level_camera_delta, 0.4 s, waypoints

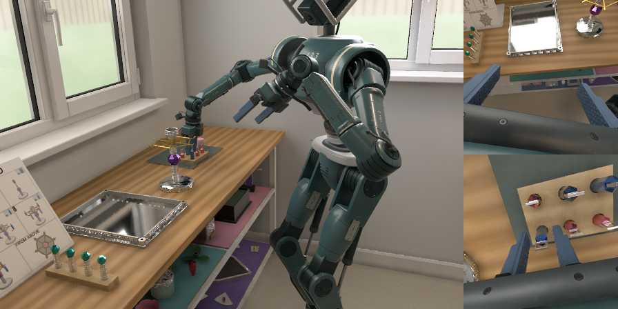R -197 594 1765, -12 99 5, 42 1 91, 34. L 39 304 1170, -69 68 23, 53 27 80, 110. Base. Camera 660, -1 33 94, 100 3 0

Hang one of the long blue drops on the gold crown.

R500500500500500500468 L500500500
